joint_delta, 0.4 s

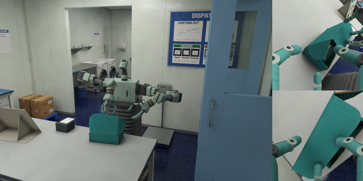R joints 118 13 -101 102 -121 95 60, 531 4 1028, 47 0 -88, -88 -2 -47, 77, tips 0 -45 147, 38 28 147, -41 25 147. L joints 92 63 -81 96 -70 64 -89, 553 219 1038, 31 -78 -55, -26 -62 74, 74, tips 0 45 147, 39 -23 147, -39 -22 147. Torso joints 281. Base. Camera 1946 565 1619, -94 -22 -26, -23 97 1

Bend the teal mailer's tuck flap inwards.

R463474501333654546310499t500500500i501495500m501501500 L500501500502500500501499t500500500i500500500m499500500 B500500500
